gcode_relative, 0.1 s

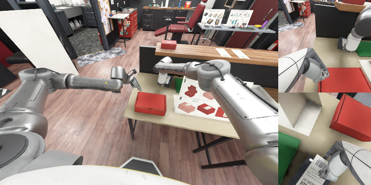R 820 -101 80, 68 -19 -71, -68 19 -71, 22, tips 14 24 134, 16 77 135, 7 47 80, -11 44 71. L 615 95 154, -10 -60 -79, -93 -23 30, 0, tips 17 -42 134, 18 -55 136, 7 -47 75, -11 -44 67. Base. Head 10 48. Camera 135 15 659, 65 12 -75, 17 -98 0

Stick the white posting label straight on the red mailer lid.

T1 G91 G1 X0.0 Y0.0 Z0.0 A0.0 B0.0 C0.0 S14.9
T1 M100 (thumb) 0.0 1.0 0.0
T1 M100 (index) 0.0 -1.0 0.0
T2 M100 (ring) 0.0 -1.0 -0.9
